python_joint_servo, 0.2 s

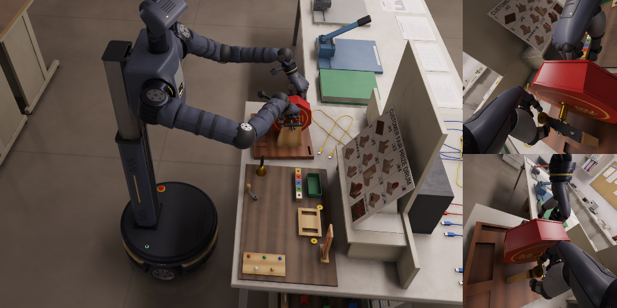R joints 78 11 -95 77 72 -45 13, 566 100 175, 0 -1 -100, 52 85 -1, 18, tips 15 24 125, 15 71 126, 6 44 72, -10 40 63, -22 40 57. L joints 39 37 -29 85 59 -70 -17, 618 255 176, 0 0 -100, -81 59 0, 16, tips 16 -25 124, 16 -68 126, 6 -43 71, -10 -41 61, -22 -40 55. Torso joints 757. Base. Camera 425 -1412 1535, -4 69 -73, 100 8 2
right.servo_j([1.356, 0.195, -1.655, 1.352, 1.249, -0.779, 0.221])
right.gripper.move(0.018)
right.move_thumb(0.015, 0.024, 0.125)
right.move_index(0.015, 0.071, 0.126)
right.move_middle(0.006, 0.044, 0.072)
right.move_ring(-0.010, 0.040, 0.063)
right.move_little(-0.022, 0.040, 0.057)
left.servo_j([0.683, 0.652, -0.502, 1.482, 1.023, -1.224, -0.293])
left.gripper.move(0.016)
left.move_thumb(0.016, -0.025, 0.124)
left.move_index(0.016, -0.068, 0.126)
left.move_middle(0.006, -0.043, 0.071)
left.move_ring(-0.010, -0.041, 0.061)
left.move_little(-0.022, -0.040, 0.055)
torso.move(0.757)
base.move(0.000, 0.000, 0.000)

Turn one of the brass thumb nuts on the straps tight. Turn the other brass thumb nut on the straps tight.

right.servo_j([1.319, 0.168, -1.575, 1.206, 1.580, -0.828, -0.376])
right.gripper.move(0.016)
right.move_thumb(0.015, 0.025, 0.125)
right.move_index(0.015, 0.069, 0.126)
right.move_middle(0.006, 0.043, 0.074)
right.move_ring(-0.010, 0.040, 0.065)
right.move_little(-0.022, 0.040, 0.058)
left.servo_j([0.685, 0.652, -0.503, 1.478, 1.024, -1.224, -0.296])
left.move_thumb(0.015, -0.025, 0.124)
left.move_middle(0.006, -0.043, 0.073)
left.move_ring(-0.010, -0.041, 0.063)
left.move_little(-0.021, -0.040, 0.059)
